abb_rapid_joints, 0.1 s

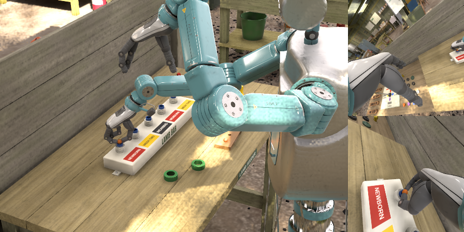R joints 58 8 -38 55 32 -59 3, 660 -110 73, 0 0 -100, 93 38 0, 4, tips 18 33 106, 18 59 108, 6 45 62. L joints 115 45 -54 100 81 -114 49, 458 250 530, 0 0 -100, -100 0 0, 96, tips 15 12 123, 21 -106 124, 4 -106 125. Torso joints 332. Base. Camera 180 1476 1087, 15 -86 -48, -99 -16 -2
T_ROB_R: MoveAbsJ [57.6,8.3,-38.1,55.3,31.6,-59.2,3.4], vmax, fine, tool0;
T_ROB_R: g_MoveTo 3.8;
T_ROB_R: Set_thumb [18.2,33.0,106.4];
T_ROB_R: Set_index [18.2,58.7,107.9];
T_ROB_R: Set_middle [6.2,44.8,62.5];
T_ROB_L: MoveAbsJ [115.1,45.3,-53.8,100.0,80.7,-114.4,48.7], vmax, fine, tool0;
T_ROB_L: g_MoveTo 96.0;
T_ROB_L: Set_thumb [15.2,12.0,123.1];
T_ROB_L: Set_index [21.2,-105.7,124.2];
T_ROB_L: Set_middle [4.1,-106.2,125.3];
Set_torso [332.0];
Set_base [0.0,0.0,0.0];

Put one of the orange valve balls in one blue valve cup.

T_ROB_R: MoveAbsJ [57.5,8.3,-38.1,55.2,31.6,-59.1,3.3], vmax, fine, tool0;
T_ROB_R: g_MoveTo 5.8;
T_ROB_R: Set_thumb [18.2,31.0,106.4];
T_ROB_R: Set_index [18.3,59.4,107.9];
T_ROB_R: Set_middle [6.2,44.8,62.4];
